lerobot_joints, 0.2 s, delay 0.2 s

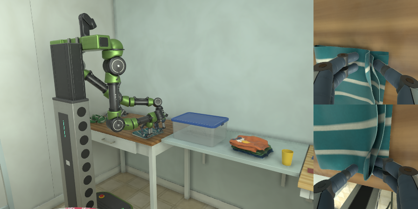R joints 17 -8 105 63 -109 87, 394 -169 804, 0 37 -93, 2 -93 -37, 25, tips 0 -23 146, 12 20 146, -12 20 146. L joints -39 42 44 20 -71 117, 574 -171 805, 9 27 -96, -11 -95 -28, 26, tips 0 22 145, 12 -21 147, -12 -21 147. Torso joints 618. Base. Camera -864 -1376 1400, 75 64 -20, 64 -76 -2
{"right_j1.pos": 17.1, "right_j2.pos": -8.3, "right_j3.pos": 105.0, "right_j4.pos": 62.6, "right_j5.pos": -108.9, "right_j6.pos": 86.6, "right_grip.pos": 20, "right_thumb_x.pos": 0.0, "right_thumb_y.pos": -22.6, "right_thumb_z.pos": 145.7, "right_index_x.pos": 11.5, "right_index_y.pos": 19.5, "right_index_z.pos": 146.4, "right_middle_x.pos": -11.5, "right_middle_y.pos": 19.6, "right_middle_z.pos": 146.2, "left_j1.pos": -38.7, "left_j2.pos": 41.5, "left_j3.pos": 44.0, "left_j4.pos": 19.7, "left_j5.pos": -71.1, "left_j6.pos": 116.7, "left_grip.pos": 21, "left_thumb_x.pos": 0.0, "left_thumb_y.pos": 21.9, "left_thumb_z.pos": 145.3, "left_index_x.pos": 11.5, "left_index_y.pos": -21.2, "left_index_z.pos": 146.9, "left_middle_x.pos": -11.5, "left_middle_y.pos": -21.1, "left_middle_z.pos": 146.7, "t1.pos": 617.7, "forward.pos": 0.0, "left.pos": 0.0, "turn_left.pos": 0.0}

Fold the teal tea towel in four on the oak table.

{"right_j1.pos": 17.6, "right_j2.pos": -8.1, "right_j3.pos": 105.6, "right_j4.pos": 62.5, "right_j5.pos": -109.7, "right_j6.pos": 87.0, "right_grip.pos": 23, "right_thumb_x.pos": 0.0, "right_thumb_y.pos": -22.4, "right_thumb_z.pos": 145.7, "right_index_x.pos": 11.5, "right_index_y.pos": 23.5, "right_index_z.pos": 146.6, "right_middle_x.pos": -11.5, "right_middle_y.pos": 23.6, "right_middle_z.pos": 147.3, "left_j1.pos": -38.9, "left_j2.pos": 41.9, "left_j3.pos": 44.0, "left_j4.pos": 19.6, "left_j5.pos": -71.3, "left_j6.pos": 117.0, "left_grip.pos": 22, "left_thumb_x.pos": 0.0, "left_thumb_y.pos": 23.1, "left_thumb_z.pos": 145.7, "left_index_x.pos": 11.5, "left_index_y.pos": -21.6, "left_index_z.pos": 147.2, "left_middle_x.pos": -11.5, "left_middle_y.pos": -22.1, "left_middle_z.pos": 147.0, "t1.pos": 617.5, "forward.pos": 0.0, "left.pos": 0.1, "turn_left.pos": 0.0}
